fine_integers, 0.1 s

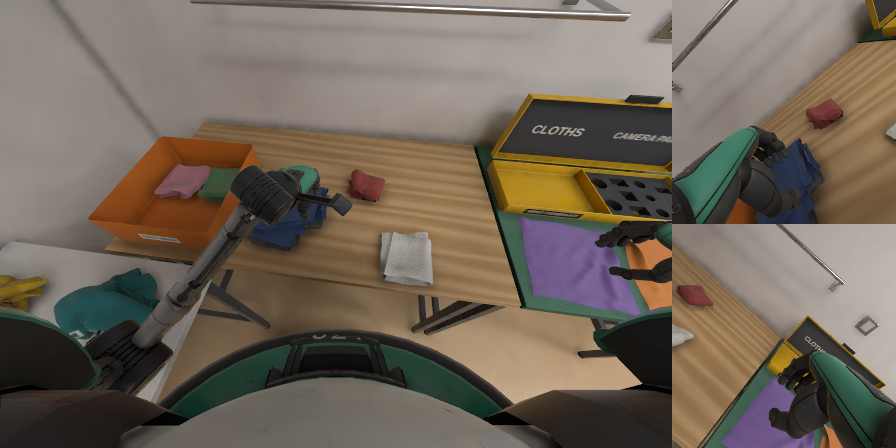R 263 -507 198, 25 0 -97, 97 -1 25, 35, tips 15 22 124, 21 72 126, 4 72 125, -12 72 122, -28 74 109. L 411 58 169, 15 -1 -99, -97 18 -15, 44, tips 15 -17 124, 21 -77 125, 4 -76 125, -13 -77 122, -28 -79 110. Base. Head 0 54. Camera 90 -2 573, 55 0 -84, 0 -100 0
26341,-50664,19821,20917,20801,2743,3484,1498,2179,12422,2074,7165,12568,402,7161,12507,-1221,7203,12192,-2755,7437,10896,41129,5841,16936,-19398,23231,-1663,4441,1461,-1733,12375,2107,-7703,12512,386,-7645,12488,-1258,-7713,12194,-2786,-7945,10962,0,0,0,-7,9475

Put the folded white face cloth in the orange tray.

26514,-50555,19827,20908,20845,2727,3509,1498,2149,12410,2077,7162,12570,403,7222,12489,-1219,7219,12195,-2814,7375,10940,41212,5370,16848,-19417,23249,-1658,4447,1469,-1702,12379,2104,-7711,12510,383,-7659,12489,-1260,-7695,12191,-2791,-7927,10964,19,9,-1,-7,9474
